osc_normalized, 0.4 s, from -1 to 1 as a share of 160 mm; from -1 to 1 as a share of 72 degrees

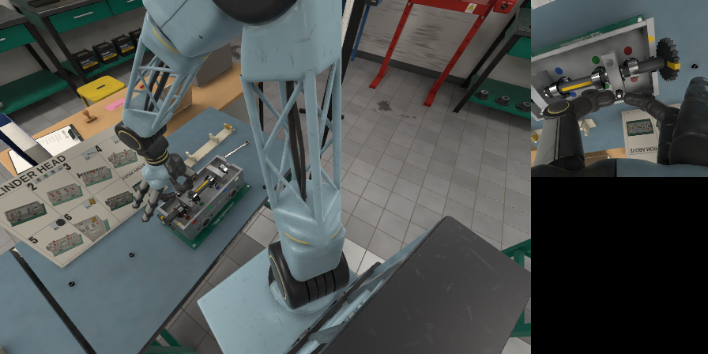R 503 136 149, 0 0 -100, 1 100 0, 12, tips 0 -19 158, 30 117 164, 0 16 160, -30 124 157. Base. Camera 0 158 779, 48 -37 -79, -61 -79 0

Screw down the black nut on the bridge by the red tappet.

[0.000, 0.000, 0.000, 0.000, 0.000, -0.008, 0.97, 0.000, 0.033, -0.001, 0.000, 0.022, -0.016, 0.000, -0.036, 0.000, 0.000, 0.000, 0.000, 0.000, 0.000, 0.000]
